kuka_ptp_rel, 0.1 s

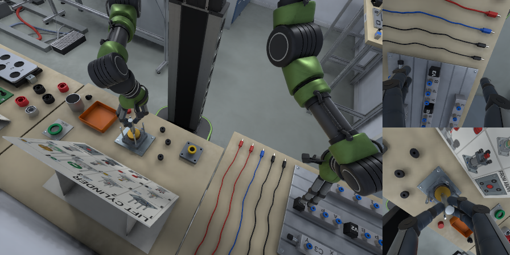R joints -24 9 85 28 -105 71, 467 -21 129, 14 -13 -98, 73 -66 19, 6, tips 0 -12 144, 12 10 146, -12 13 146. L joints 41 32 51 -27 -113 -45, 442 594 139, 0 0 -100, -100 0 0, 126, tips 0 75 145, 12 -74 147, -12 -74 147. Torso joints 845. Base. Camera 807 267 726, -56 -12 -82, -35 93 10

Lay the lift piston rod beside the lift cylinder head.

R: PTP_REL {A1 -0.07, A2 -0.10, A3 0.82, A4 0.10, A5 -0.59, A6 0.41}
R: GRIP(0.0)
